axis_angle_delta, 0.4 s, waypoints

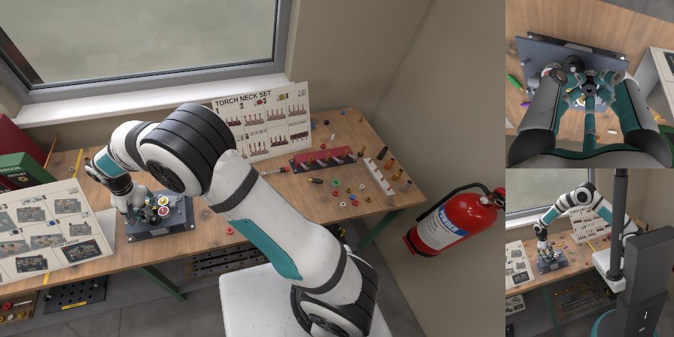R 460 451 969, 0 0 -100, 67 74 0, 30, tips 0 -23 147, 22 -7 147, 13 19 146, -13 19 146, -21 -7 146. Base. Camera 15 173 1701, 59 -14 -80, -23 -97 0

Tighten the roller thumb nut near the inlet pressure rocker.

position: 0.0 -0.1 0.1; rotation: 0.00 0.00 1.00 46.6; gripper: 3.0; thumb: 0.0 0.0 0.0; index: 0.1 -0.1 0.0; middle: 0.0 0.0 0.0; ring: -0.1 -0.1 0.1; little: 0.0 0.0 0.0
base: 0.0 0.0 0.0
